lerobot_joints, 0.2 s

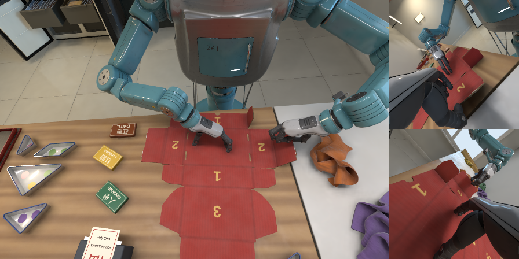R joints 66 32 -62 110 66 -65 -23, 484 -29 14, 18 2 -98, 6 100 3, 96, tips 15 -12 123, 21 102 125, 4 106 125. L joints 73 61 -63 107 107 -65 -52, 476 205 54, 2 -8 -100, -4 100 -8, 26, tips 16 -18 106, 16 -75 107, 6 -43 74. Torso joints 187. Base. Camera 808 -10 633, -52 -11 -84, -10 99 -7
{"right_j1.pos": 66.0, "right_j2.pos": 32.0, "right_j3.pos": -62.4, "right_j4.pos": 110.3, "right_j5.pos": 66.2, "right_j6.pos": -65.1, "right_j7.pos": -23.4, "right_grip.pos": 100, "right_thumb_x.pos": 15.3, "right_thumb_y.pos": -12.2, "right_thumb_z.pos": 123.0, "right_index_x.pos": 20.9, "right_index_y.pos": 101.6, "right_index_z.pos": 125.4, "right_middle_x.pos": 3.8, "right_middle_y.pos": 106.2, "right_middle_z.pos": 125.4, "left_j1.pos": 73.1, "left_j2.pos": 60.5, "left_j3.pos": -62.7, "left_j4.pos": 106.5, "left_j5.pos": 107.1, "left_j6.pos": -65.3, "left_j7.pos": -52.1, "left_grip.pos": 27, "left_thumb_x.pos": 16.3, "left_thumb_y.pos": -18.3, "left_thumb_z.pos": 106.0, "left_index_x.pos": 16.5, "left_index_y.pos": -75.2, "left_index_z.pos": 107.3, "left_middle_x.pos": 6.0, "left_middle_y.pos": -43.4, "left_middle_z.pos": 74.4, "t1.pos": 186.7, "forward.pos": 0.0, "left.pos": 0.0, "turn_left.pos": 0.0}

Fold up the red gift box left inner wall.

{"right_j1.pos": 65.6, "right_j2.pos": 31.6, "right_j3.pos": -63.5, "right_j4.pos": 109.5, "right_j5.pos": 65.2, "right_j6.pos": -65.6, "right_j7.pos": -23.1, "right_grip.pos": 90, "right_thumb_x.pos": 23.1, "right_thumb_y.pos": -5.0, "right_thumb_z.pos": 125.1, "right_index_x.pos": 22.2, "right_index_y.pos": 89.9, "right_index_z.pos": 127.2, "right_middle_x.pos": 3.9, "right_middle_y.pos": 106.5, "right_middle_z.pos": 125.4, "left_j1.pos": 75.8, "left_j2.pos": 56.8, "left_j3.pos": -64.4, "left_j4.pos": 107.5, "left_j5.pos": 105.2, "left_j6.pos": -64.7, "left_j7.pos": -46.9, "left_grip.pos": 24, "left_thumb_x.pos": 16.3, "left_thumb_y.pos": -21.3, "left_thumb_z.pos": 105.0, "left_index_x.pos": 15.8, "left_index_y.pos": -75.0, "left_index_z.pos": 107.6, "left_middle_x.pos": 6.1, "left_middle_y.pos": -43.4, "left_middle_z.pos": 74.5, "t1.pos": 185.4, "forward.pos": 0.0, "left.pos": -0.1, "turn_left.pos": 0.0}
